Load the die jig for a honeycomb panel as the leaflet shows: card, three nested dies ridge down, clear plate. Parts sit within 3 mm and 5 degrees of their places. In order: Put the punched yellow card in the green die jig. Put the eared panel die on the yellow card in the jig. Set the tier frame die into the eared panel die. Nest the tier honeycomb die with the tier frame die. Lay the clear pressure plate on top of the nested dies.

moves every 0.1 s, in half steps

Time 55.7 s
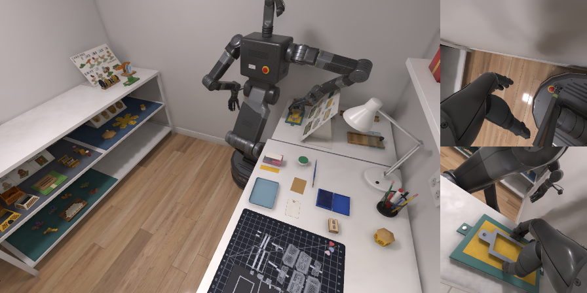C542 R625728589495600496411498546053t514512624i524580625m506580625r490541561l478540555e681628537 L518761668516585449539447424096t515512623i521394624m504394625r487393622l472396602e469672624

Rt501503500m500499500
Rt500501500i500499500
Rt500499500i500501500m500501500
Rt500498500i500502500m500502500
Rt500498500i500503500m500503500
Rt500497500i500503500m500503500
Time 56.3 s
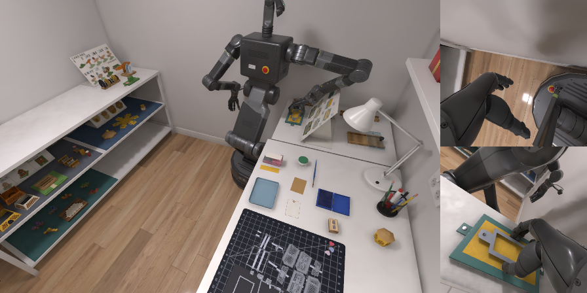C542 R625728589495600496411498546056t514511624i524582625m506582625r490541561l478540555e681628537 L518761668516585449539447424096t515512623i521394624m504394625r487393622l472396602e469672624

Rt500495500i500504500m500504500
Rt500494500
Rt500494500
hold
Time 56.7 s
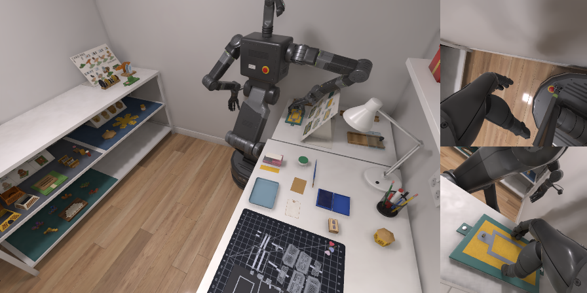C542 R625728589495600496411498546065t514506624i524586625m506586625r490541561l478540555e681628537 L518761668516585449539447424096t515512623i521394624m504394625r487393622l472396602e469672624

R501498502t500499500
R501488502t500502500
R501478502
R501468502r500500502l500500502
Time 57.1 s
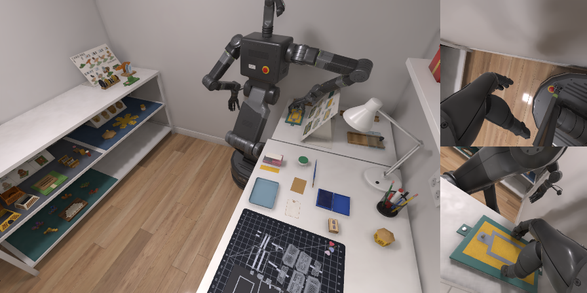C542 R625726589495600496411498546065t514506624i524586625m506586625r490541561l478540555e681626535 L518761668516585449539447424096t515512623i521394624m504394625r487393622l472396602e469672624

R501464502
R501476502t501501500
R501490502498500501500r500500502l500500502
Rr500500502
